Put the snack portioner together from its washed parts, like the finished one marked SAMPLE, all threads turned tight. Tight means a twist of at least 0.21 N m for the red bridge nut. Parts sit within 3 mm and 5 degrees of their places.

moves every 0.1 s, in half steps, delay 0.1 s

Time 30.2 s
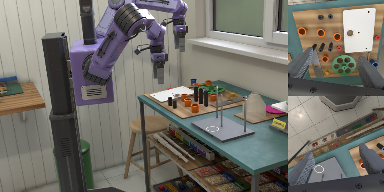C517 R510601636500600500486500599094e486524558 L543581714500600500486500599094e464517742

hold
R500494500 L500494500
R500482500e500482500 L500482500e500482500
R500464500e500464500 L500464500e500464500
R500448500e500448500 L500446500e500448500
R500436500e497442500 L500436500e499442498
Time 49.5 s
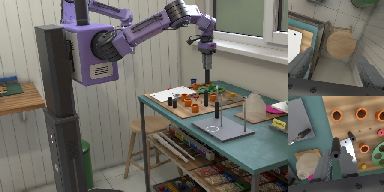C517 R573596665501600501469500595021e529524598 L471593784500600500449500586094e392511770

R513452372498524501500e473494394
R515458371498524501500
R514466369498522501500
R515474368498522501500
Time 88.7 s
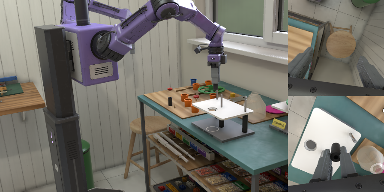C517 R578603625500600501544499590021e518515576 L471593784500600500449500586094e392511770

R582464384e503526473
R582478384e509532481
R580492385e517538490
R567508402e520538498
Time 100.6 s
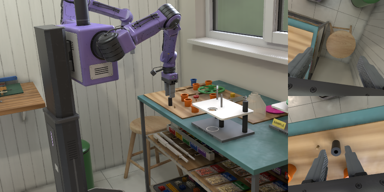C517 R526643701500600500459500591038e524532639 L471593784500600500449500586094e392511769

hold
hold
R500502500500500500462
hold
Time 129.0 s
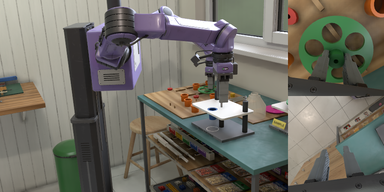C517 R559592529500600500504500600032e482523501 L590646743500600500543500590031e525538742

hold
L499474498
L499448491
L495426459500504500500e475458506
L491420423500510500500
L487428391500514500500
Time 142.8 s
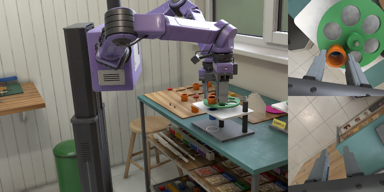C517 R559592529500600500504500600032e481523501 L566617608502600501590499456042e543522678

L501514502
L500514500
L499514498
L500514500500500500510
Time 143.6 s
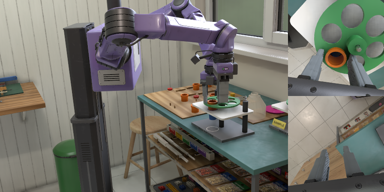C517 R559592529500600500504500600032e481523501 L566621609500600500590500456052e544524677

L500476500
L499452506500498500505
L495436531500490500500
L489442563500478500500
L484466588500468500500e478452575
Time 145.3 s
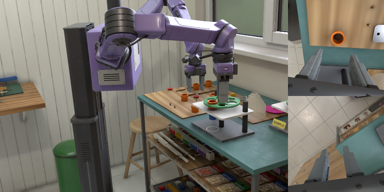C517 R559592529500600500504500600032e481523501 L555627672500600499594500535057e525509721

L478540630502452499500e459506557
L479540628503454500500e459508557
L479540628503454500500e460510551
L479538628503454500500e461512545
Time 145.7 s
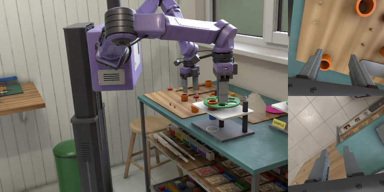C517 R559592529500600500504500600032e481523501 L551633693500600499581500559057e518510731

L480538626503454500500e463512541
L483532609503460500500
L487524584503470500500
L493514552502482499500
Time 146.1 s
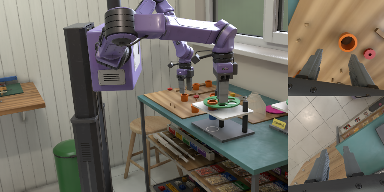C517 R559592529500600500504500600032e481523501 L548640713500600499563501578057e513512737

hold
hold
hold
hold
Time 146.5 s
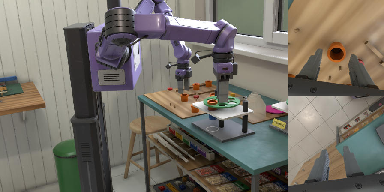C517 R559592529500600500504500600032e481523501 L547641717500600500559500581057e512512738

L501510502
L504522502
L504530502
L503530500
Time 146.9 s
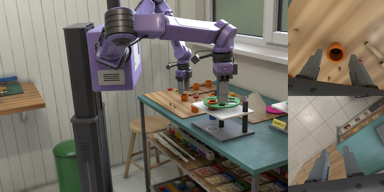C517 R559592529500600500504500600032e481523501 L547643717500600500559500581057e514514737

L500520500e514516502
L500510500
hold
L500500500500500500460
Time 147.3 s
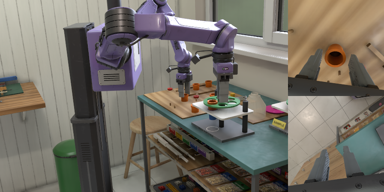C517 R559592529500600500504500600032e482523501 L548646717500600500559500581057e516516738

L500500500500500500460
L500500500500500500460
L500500500500500500490
L500500500500500500490
L500500500500500500490
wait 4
L503476493
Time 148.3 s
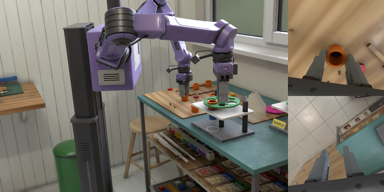C517 R559592529500600500504500600032e481523501 L548646717500600500559500581042e516516738

L507452483
L519432454500496500500e480460480
L529426424501492502500e495460466
L537428401501490502500e512464455
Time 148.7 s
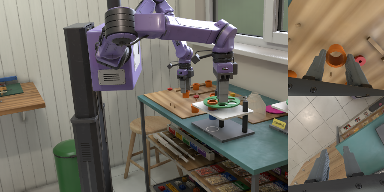C517 R559592529500600500504500600032e482523501 L551637711500600500557499582042e514510735

L542432391500488500500e520466449
L544434387500488500500
L544436387497488500500
L546434386497490500500
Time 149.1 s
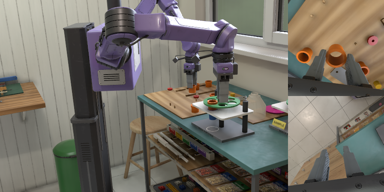C517 R559592529500600500504500600032e482523501 L558625693500600501551499586042e517504725

L546434386497490500500
L546434386498488501500e523484439
L546434386498488501500e523486439
L546436386500488500500e523490436
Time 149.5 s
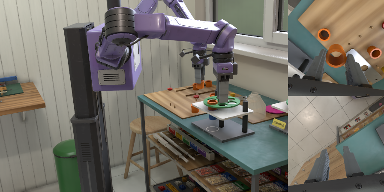C517 R559592529500600500504500600032e482523501 L567613671500600501545499589042e521501714

L546436386499490498500
L546440383499488498500
L548444382497488500500
L548458379497488500500
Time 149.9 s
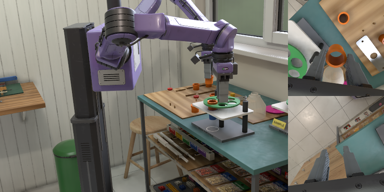C517 R559592529500600500504500600032e481523501 L574604654500600501539499592042e525500701

L550476375498488501500
L551494372500488500500e543534402
L551510372499488498500
L548530379499488498500
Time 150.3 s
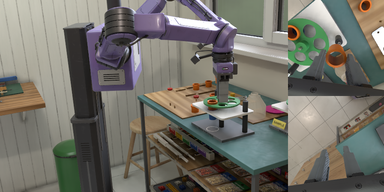C517 R559592529500600500504500600032e481523501 L582601633499600501533499595042e532504685

L543546395499488498500
L529558427
L517560463
L508546487
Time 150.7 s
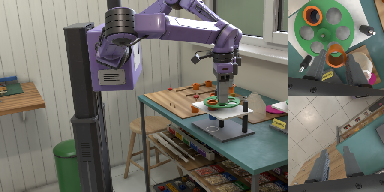C517 R560592528500600500504500600032e481523501 L588610618499600501528499596042e538514672

hold
hold
hold
L500500503
hold
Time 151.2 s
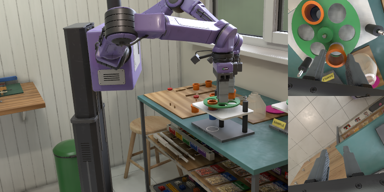C517 R559592529500600500504500600032e482523501 L588613618500600500528500596042e538516671

L500500503500500503500
L501504502496500508500
L501506502494500512500
L502506503493500515500
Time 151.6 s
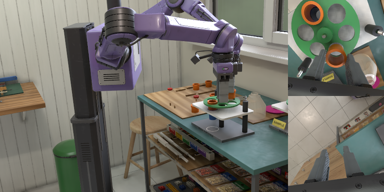C517 R559592529500600500504500600032e481523501 L588613618498600499528501596042e540517672

L502506503495500514500
L502508503496500508500
L501512502
L501512502500500497500
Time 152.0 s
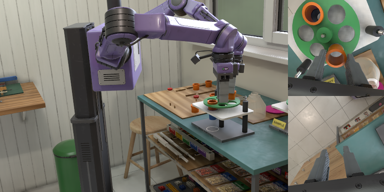C517 R560592529500600500504500600032e481523501 L589614619491600496528506596042e542520674

L500512500504500492500
L497512500506500488500
L496512498505500486500
L496512501505500486500
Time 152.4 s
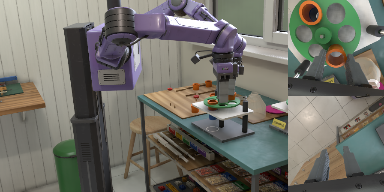C517 R559592529500600500504500600032e482523501 L589616619495600499528503596042e541519671

L497512500
L497514500
L499514498
L500514500
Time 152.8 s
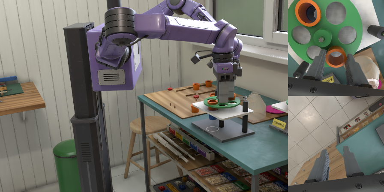C517 R559592529500600500504500600032e482523501 L588619619500600500528500596042e540518670

L501514502
L500512500500500500510
L500508500
hold
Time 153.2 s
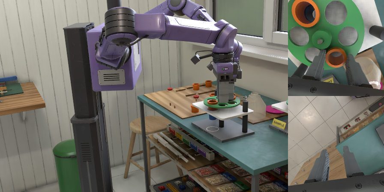C517 R559592529500600500504500600032e482523501 L588621618500600500528500596052e540519669

hold
hold
hold
L500474503e497488512
L500448510500500500505e489472523
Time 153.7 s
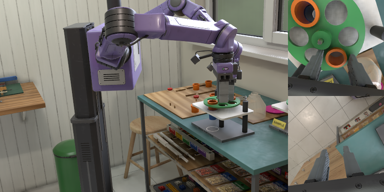C517 R560592529500600500504500600032e481523501 L588619619500600500528500596053e540519669

L500434544e484456546
L498440583e480448568
L499458614e480450588
L499476632e480460596
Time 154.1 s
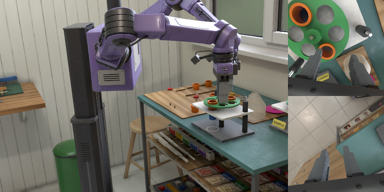C517 R559592529500600500504500600032e481523501 L588610632500600500528500596057e537511679

L498496640e483472596
L498512640e485484595
L498530637
L497544633
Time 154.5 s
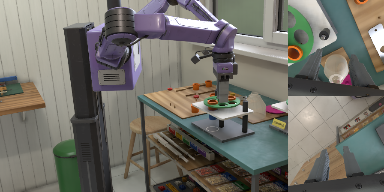C517 R559592529500600500504500600032e481523501 L588611653500600500528500596057e534508696

L498558630
L498564627
L498566627e500530572
L497566626e500534572
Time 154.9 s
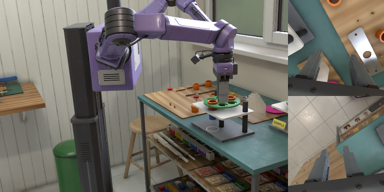C517 R559592529500600500504500600032e481523501 L588623677500600500528500596057e534511708

L499566624e497538571
L499566624
L499566624
L498562620
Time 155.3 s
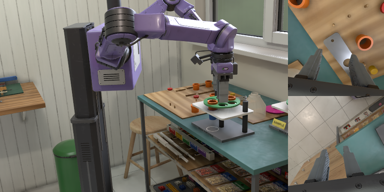C517 R559592529500600500504500600032e481523501 L587633696500600500528500596057e534518719

L498554603
L499540580
L499524550
hold
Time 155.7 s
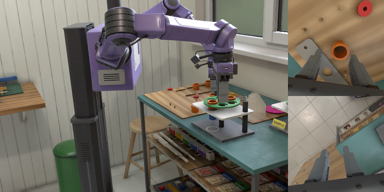C517 R559592529500600500504500600032e481523501 L587640710500600500528500596057e533524727

hold
L500500500
hold
hold
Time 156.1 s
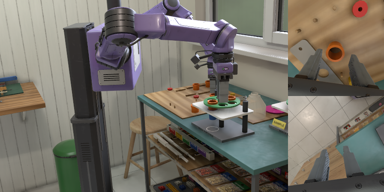C517 R559592529500600500504500600032e481523501 L587641711500600500528500596057e533524727

L500512500
L500524497
L500532497
L502530496e510522500
L500520497
